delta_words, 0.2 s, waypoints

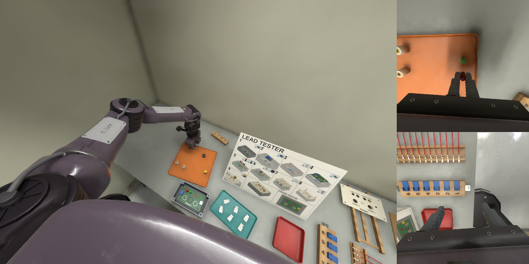R 446 594 -155, 0 100 0, -45 0 -89, 80. L -32 713 465, 0 100 0, 45 -1 89, 11. Base. Head 20 50. Camera 756, 0 77 64, 100 0 0

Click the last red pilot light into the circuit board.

R left 1 ccw 1 tipleft 1 L up 30 near 10 tipaway 0 close 4 B500500500
